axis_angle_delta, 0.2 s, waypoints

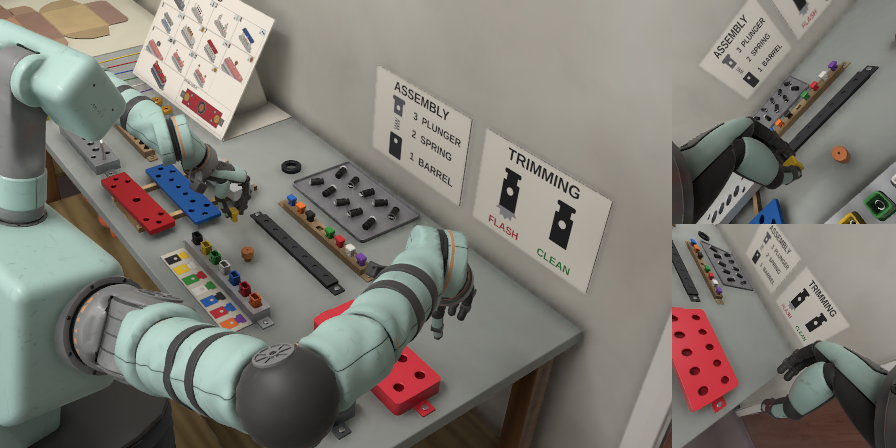R 452 -425 193, 0 0 -100, 99 17 0, 37, tips 13 14 105, 18 65 105, 3 64 106. L 504 95 87, 1 -1 -100, -98 18 -1, 11, tips 13 -26 105, 18 -49 106, 3 -50 106. Base. Camera -229 -843 934, 59 55 -60, 69 -72 3

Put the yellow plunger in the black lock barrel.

right position: 0.0 0.0 0.0; gripper: 3.8; thumb: 0.0 0.0 0.0; index: 0.0 0.0 0.1; middle: 0.0 0.0 0.0
left position: -3.7 2.3 -0.1; rotation: 0.38 0.92 0.05 0.6; gripper: 0.0; thumb: 0.0 -0.8 -0.2; index: 0.0 0.6 -0.2; middle: 0.0 0.2 -0.1
base: 0.0 0.0 0.0
